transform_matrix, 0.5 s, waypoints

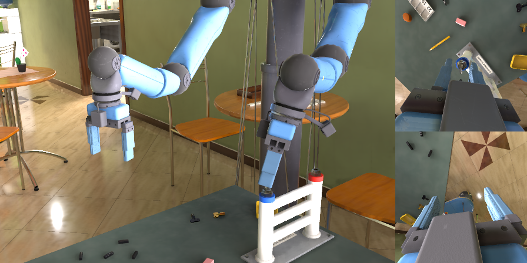R 665 -362 184, 0 0 -100, -24 -97 0, 94. L 767 35 196, 21 -23 -95, -98 -2 -21, 38. Camera 1621 114 580, -92 -24 -31, -25 97 -2
right matrix: 0.970 -0.242 -0.002 0.665 -0.242 -0.970 -0.001 -0.362 -0.002 0.001 -1.000 0.184; gripper: 0.094
left matrix: -0.033 -0.977 0.209 0.767 -0.973 -0.016 -0.231 0.035 0.229 -0.211 -0.950 0.196; gripper: 0.038

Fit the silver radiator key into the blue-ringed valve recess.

right matrix: 0.970 -0.241 -0.002 0.665 -0.241 -0.970 -0.001 -0.362 -0.002 0.002 -1.000 0.184
left matrix: 0.362 -0.917 0.166 0.767 -0.838 -0.398 -0.373 0.038 0.409 -0.004 -0.913 0.196
